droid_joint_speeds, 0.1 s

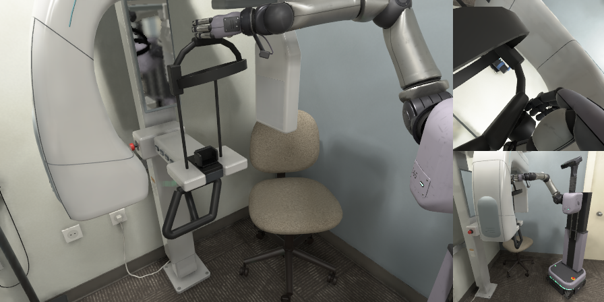R joints 163 27 27 92 57 32 -172, 635 -218 1412, 71 -70 -9, 70 71 0, 53, tips 13 7 105, 17 72 105, 4 72 105, -10 74 102. Torso joints 836. Camera 405 608 1483, 21 -87 -46, -98 -21 -5

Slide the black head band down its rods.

[0.00, 0.00, 0.00, 0.00, 0.00, 0.00, 0.00, 0.37, 0.000, 0.030, -0.001, -0.004, -0.045, 0.000, 0.000, -0.039, 0.005, 0.000, -0.047, 0.000, 0.000]
